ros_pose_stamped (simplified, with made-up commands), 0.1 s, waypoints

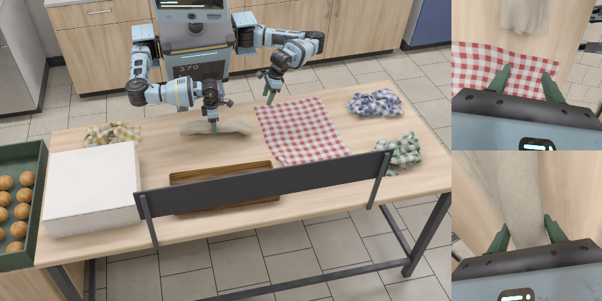R 474 5 75, 2 1 -100, 100 -4 2, 63. L 428 268 153, 0 -26 -97, -100 0 0, 60. Base. Camera 1912 -170 1386, -69 11 -71, 19 98 -3
right_pose: {position: {x: 0.4740, y: 0.0047, z: 0.0747}, orientation: {x: 0.721, y: 0.693, z: 0.009, w: 0.003}}
right_gripper: {position: 0.0633}
left_pose: {position: {x: 0.4278, y: 0.2679, z: 0.1532}, orientation: {x: 0.699, y: -0.703, z: 0.092, w: 0.092}}
left_gripper: {position: 0.0602}
base: {forward: 0.0000, left: 0.0000, turn_left: 0.000}

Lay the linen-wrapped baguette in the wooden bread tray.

right_pose: {position: {x: 0.5022, y: -0.0052, z: 0.1211}, orientation: {x: 0.721, y: 0.693, z: 0.001, w: -0.004}}
right_gripper: {position: 0.0607}
left_pose: {position: {x: 0.4268, y: 0.2673, z: 0.1536}, orientation: {x: 0.702, y: -0.701, z: 0.091, w: 0.089}}
base: {forward: 0.0003, left: 0.0006, turn_left: 0.000}
